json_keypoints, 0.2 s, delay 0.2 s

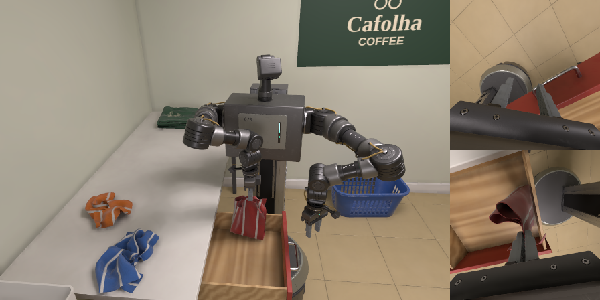R 291 -26 890, -1 0 -100, -99 -10 1, 4. L 363 251 802, 0 0 -100, 76 -65 0, 46. Base. Camera 1415 173 1723, -86 -23 -46, -24 97 -4
{"right": {"points": [292.4, -26.3, 1009.5, 303.2, -25.0, 889.4, 279.5, -27.4, 889.6]}, "left": {"points": [362.7, 250.7, 921.6, 387.6, 230.0, 801.5, 337.5, 272.5, 801.8]}, "base": [0.0, 0.0, 0.000]}

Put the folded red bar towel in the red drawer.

{"right": {"points": [330.9, -23.1, 982.6, 333.9, -22.3, 862.3, 314.1, -24.3, 863.4]}, "left": {"points": [362.7, 250.6, 921.6, 387.6, 229.9, 801.5, 337.5, 272.4, 801.7]}, "base": [0.1, 0.0, 0.000]}
